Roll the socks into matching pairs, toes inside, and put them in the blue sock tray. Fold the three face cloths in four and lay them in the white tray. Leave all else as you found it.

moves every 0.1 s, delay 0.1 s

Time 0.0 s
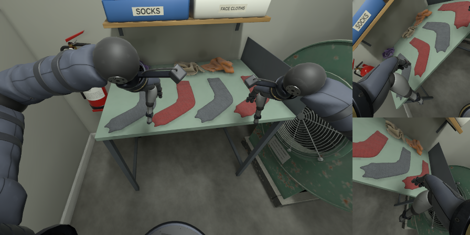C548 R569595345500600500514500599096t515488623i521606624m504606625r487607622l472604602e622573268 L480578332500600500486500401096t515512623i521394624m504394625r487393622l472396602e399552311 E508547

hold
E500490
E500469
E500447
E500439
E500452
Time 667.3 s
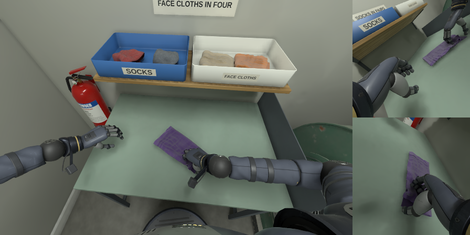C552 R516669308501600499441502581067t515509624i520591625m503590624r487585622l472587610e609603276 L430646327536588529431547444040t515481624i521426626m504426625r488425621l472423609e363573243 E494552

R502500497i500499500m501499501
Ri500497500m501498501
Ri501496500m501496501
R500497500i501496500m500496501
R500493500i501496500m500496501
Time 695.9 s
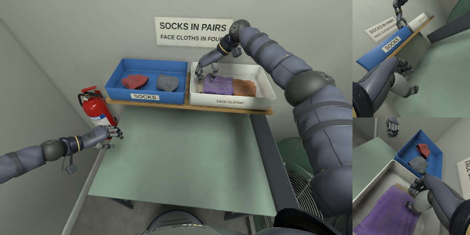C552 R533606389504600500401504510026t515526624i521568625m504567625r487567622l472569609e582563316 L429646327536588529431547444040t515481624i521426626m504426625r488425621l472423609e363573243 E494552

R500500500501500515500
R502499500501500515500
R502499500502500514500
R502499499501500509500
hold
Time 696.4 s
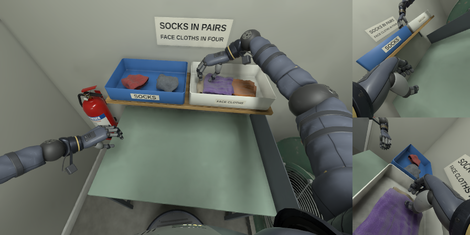C552 R532606389479598503403479510026t515526624i521568625m504567625r487567622l472569609e586569313 L429646327536588529431547444040t515481624i521426626m504426625r488425621l472423609e363573243 E494552

hold
hold
hold
R500500500
R501496500t500491500i500509500m500509500r500510500l500510500e501495501 Lt500508500i500492500m500492500r500492500l500492500
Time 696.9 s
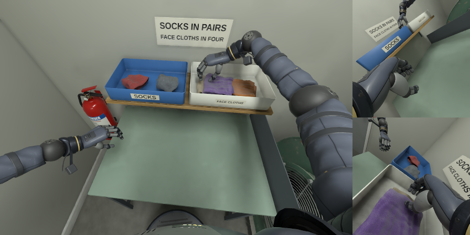C552 R532606389479598502403479510027t515526624i521568625m504568625r487567622l472570609e586569313 L429646327536588529431547444041t515481624i521426626m504426625r488425621l472423609e363573243 E494552

R501487500t500482500i500517500m500516500r500518500l500517500e502491501 Lt500516500i500483500m500483500r500485500l501486499
R503477499500500501500t500475500i500524500m500522500r501519500l499523498e505489499 Lt500524500i500476500m500476500r500483501l500481496
R506470497500501501500t500473500i500526500m500525500r501524500l500523495 Lt501522500i500478499m500476500r500475500l500483494
R511466492501503502500t500478499i500522498m500524499r500521499l500518493 Lt501517499m500483500l500488495
R515465484501504504500t500486498i500513498m500516499r500515499 Li500493498
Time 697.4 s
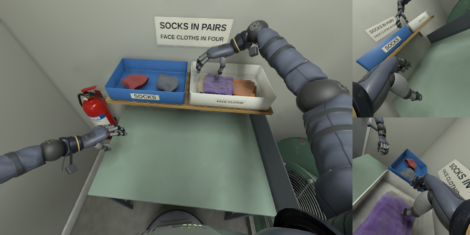C552 R535593387478597503403478511090t515494624i521600625m504598626r488598622l472599605e591564312 L430646327537588529431547444096t515508624i521397625m504396626r487397622l472400604e363573243 E494552

R517470477500505505500r500509499 Lt500504499l500496498
R514479473500505505500i500502500
R508489470501505505500t500499500e536504471
R502497468501505507500e535505469
R499500465502505508500e533509466
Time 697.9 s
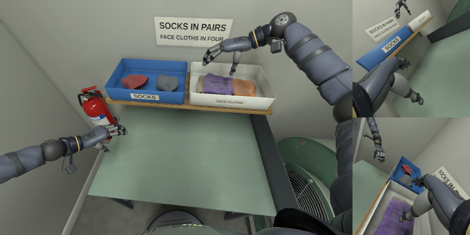C552 R540584372467594508408466521096t515487623i521606624m504606625r488606622l472604602e610565299 L429646327536588529431547444096t515513623i521395624m504393626r487393622l472396603e363573243 E494552

R499502461502505508500e532507463
R499502459502506508500
R498502458502505508500
R497503459502505508500
R496504462501504508500
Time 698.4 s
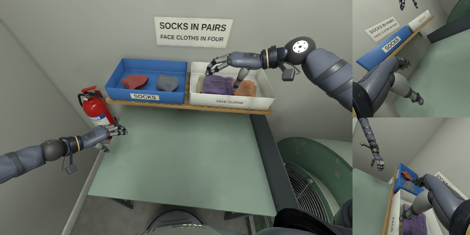C552 R539585353457589516416454528096t515488623i521606624m504606625r488606622l472604602e625566278 L429646327536588529431547444096t515513623i521395624m504393626r487393622l472396603e363573243 E494552

R496508465501504507500
R495514467502503505500
R495519469502503504500
R494524470501503505500
R495524474501503504500
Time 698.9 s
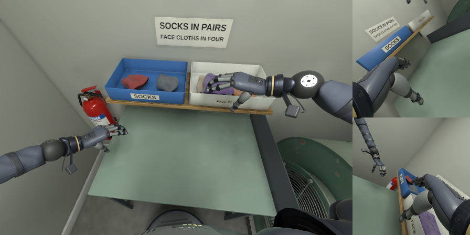C552 R536594334449583522424444532096t515488623i521606624m504606625r488606622l472604602e633562261 L429646327536588529431547444096t515513623i521395624m504393626r488393622l472396603e363573243 E494552

R496520481501502503500
R497512489
hold
hold
R500500500
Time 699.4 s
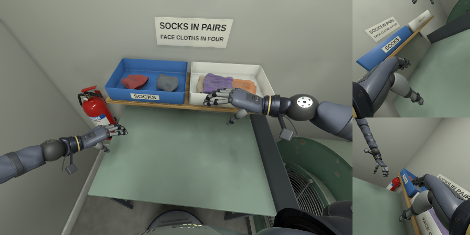C552 R535598330447582523425443533096t515488623i521606624m504606625r488606622l472604602e634560257 L429646327536588529431547444096t515513623i521395624m504393626r487393622l472396603e363573243 E494552

hold
hold
hold
hold
hold
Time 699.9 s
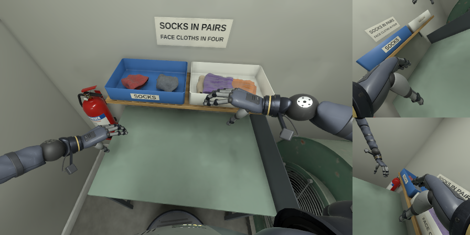C552 R535598330447582523425443533096t515488623i521606624m504606625r488606622l472604602e634560257 L429646327536588529431547444096t515513623i521395624m504393626r488393622l472396603e363573243 E494552

hold
hold
hold
hold
hold
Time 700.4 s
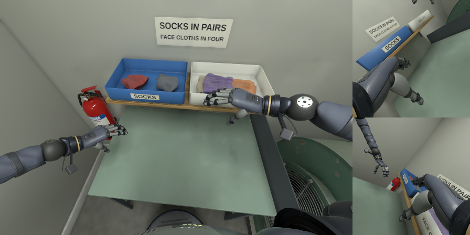C552 R535598330447582523425443533096t515488623i521606624m504606625r488606622l472604602e634560257 L429646327536588529431547444096t515513623i521395624m504393626r488393622l472396603e363573243 E494552

done
